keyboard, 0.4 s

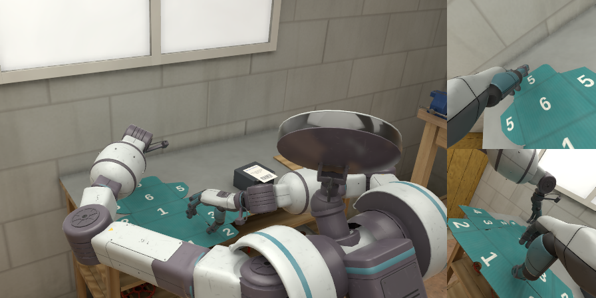R -25 912 1290, -36 91 22, -77 -43 47, 60, tips 21 18 153, 30 98 155, 6 98 155. L -275 903 1473, 6 100 -8, 54 -10 -83, 0, tips 83 -118 98, 33 -101 130, 7 -105 137. Base. Camera 1784, 2 45 89, 100 -5 0

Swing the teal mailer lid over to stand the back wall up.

R> f6 x1 L> d6 w91
